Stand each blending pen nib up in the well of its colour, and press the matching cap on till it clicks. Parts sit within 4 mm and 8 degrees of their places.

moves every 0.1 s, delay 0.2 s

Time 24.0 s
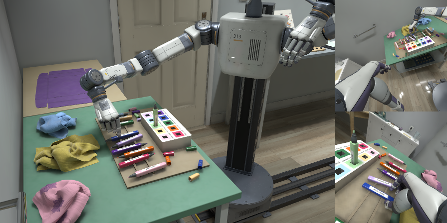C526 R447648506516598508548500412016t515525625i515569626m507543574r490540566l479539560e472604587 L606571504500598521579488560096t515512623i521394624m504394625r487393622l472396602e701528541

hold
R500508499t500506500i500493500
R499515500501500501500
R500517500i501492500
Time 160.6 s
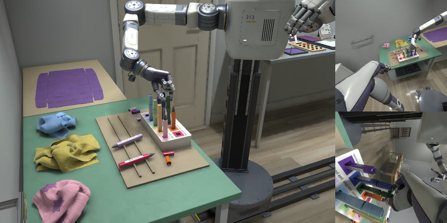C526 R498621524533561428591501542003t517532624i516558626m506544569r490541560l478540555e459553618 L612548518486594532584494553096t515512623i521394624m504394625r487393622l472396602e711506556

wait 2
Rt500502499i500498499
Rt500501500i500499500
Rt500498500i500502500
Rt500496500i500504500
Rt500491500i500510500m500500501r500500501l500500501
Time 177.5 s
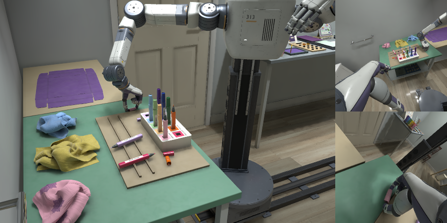C526 R454657578496600496574506567028t515515624i515574625m506543574r490541566l478539559e459554616 L613549518486594532584494553096t515512623i521394624m504394625r487393622l472396602e711506556

Rm500500497r500500497
Rt501515498i500495499m500500497r500500497l501501498
Rm500500497r500500497l500500498
R501502499502498498500m500500497r500500497l500500498
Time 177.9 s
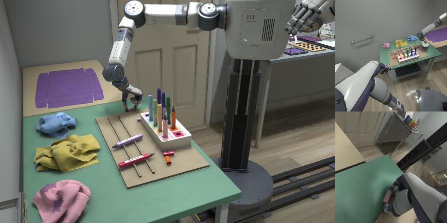C526 R453657578496600496574506567023t515517624i516568624m506543570r490541562l479540556e459554616 L613549518486594532584494553096t515512623i521394624m504394625r487393622l472396602e711506556

R501498496502496498500m500500497l500500498
R501494490502493498500t501515498i501494499m500500497r500501497l500501498
R500491483502490498500t500512498i502491498m500500497l500501498
R499493478502488499500t499509499i502488498m500501498
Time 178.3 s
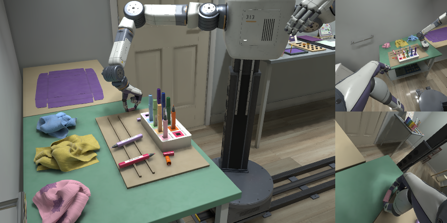C526 R454656577497600497571504570021t516521624i515570624m506543566r490541559l479540553e458555615 L612549518486594532584494553096t515512623i521394624m504394625r487393622l472396602e711506556

R499498477502487499500m500501498r499501499l500501499
R498503480501489499500
R498506486501492499500t501511498i501490498m500501499r499501499
R499506492500495500500
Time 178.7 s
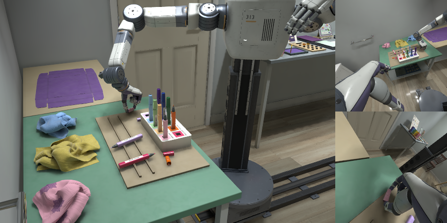C526 R453654569499600500558501581021t514520624i516569625m506544563r490542557l478541551e458559608 L612548518486594532584494553096t515512623i521394624m504394625r487393622l472396602e711506556

hold
Ri501491498r500501500
R500502499500500500500
hold
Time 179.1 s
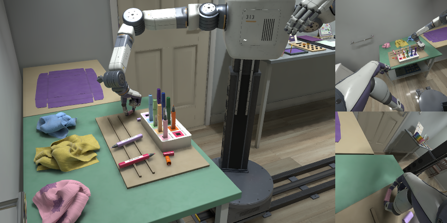C526 R453656566500600500554500584021t514522624i516570625m506545563r489542556l478542551e458561605 L613548518486594531584494553096t515512623i521394624m504394625r487393622l472396602e711506556

Rt501507499i501492499
Rt500502500i500497500
R499502500t500499500i500501500
Rt500497500i500503500
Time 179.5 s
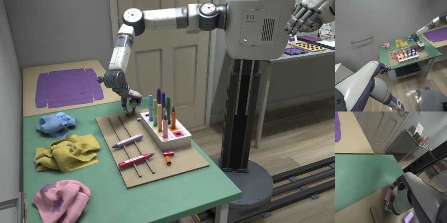C526 R453656566500600500553500585020t514522624i516570625m506545563r490543556l478542551e458561605 L612548518486594532584494553096t515512623i521394624m504394625r487393622l472396602e711506556

Rt500495500i500504500
Rt500494500i500507500m500499505r500498504l501498502
Rt501493500i500508500m500498507r500499504l500499503
Ri500508500m500499508r500499503l501498506
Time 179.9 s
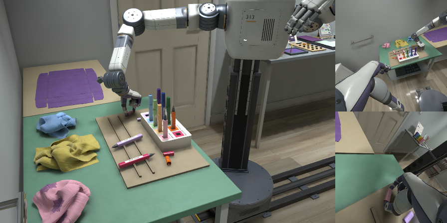C526 R453656566500600500553500585025t514519624i515573625m506545563r490543556l478542551e458561605 L612548518486594532584494553096t515512623i521394624m504394625r487393622l472396602e711506556

Rt501499500i500506500m500500506r500497504
Rt500501500m500500505r500498504l500500503
Rl500500502
R500500500i499502501r500500502l500500502
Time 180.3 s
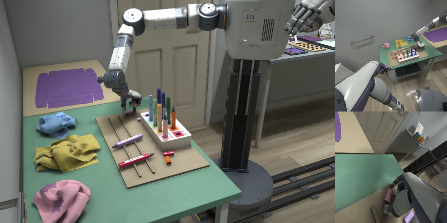C526 R453656566500600500553500584033t515514624i515580625m506544572r490540562l479539557e458561605 L612548518486594532584494553096t515512623i521394624m504394625r487393622l472396602e711506556

R500498500t500503500i500498501r500501502
R500491500t500508500i500493500m500500499r500501501l501500500
R500484500t501511499i501488499m500500497r500501498l501500497
R500486500t500498500i500499500m500500501r500500501l501500500
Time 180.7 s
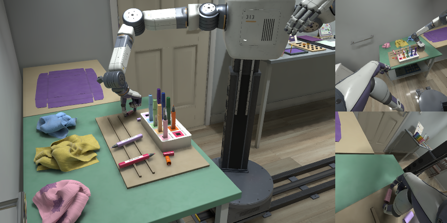C526 R453656566500600500553500584031t515516624i515581626m506543574r490540565l478539559e458561606 L612548518486594532584494553096t515512623i521394624m504394625r487393622l472396602e711506556

Rm500500501
Rl500500502
hold
Ri500501500
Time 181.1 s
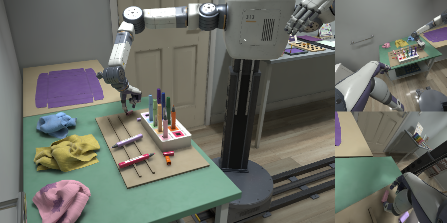C526 R453651566500600500553500584028t515517624i515577626m506543574r490540566l479539559e458559607 L612548518486594532584494553096t515512623i521394624m504394625r487393622l472396602e711506556

R500500500500507500500t500506500i500494500
R500500500500520500500i500494500
R500500500500533500500i500494500
R500500500500543500500t500504500i500494500
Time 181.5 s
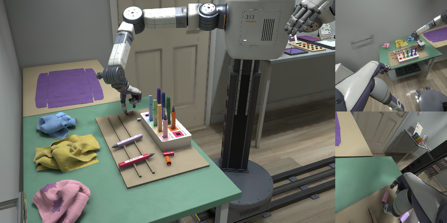C526 R453651566500600500559500581026t515518624i515575626m506543574r490540566l479539559e458559608 L612548518486594532584494553096t515512623i521394624m504394625r487393622l472396602e711506556

R499500501499547500500t500504500
R499500501499549500500
R500499500499548500500i500496499
R500499500499549500500t500502500i500500499e503486527
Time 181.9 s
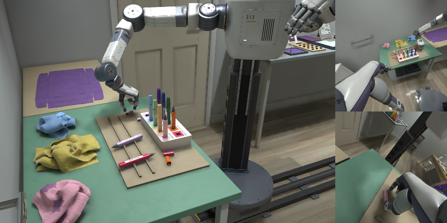C526 R453651566499600500595501532018t515523624i515569626m507543574r490540566l479539559e458555613 L612548518486594532584494553096t515512623i521394624m504394625r487393622l472396602e711506556

R500500501500546500500i500501500
R500500501499541499500
R501500501496528501500
R501500503491514504500
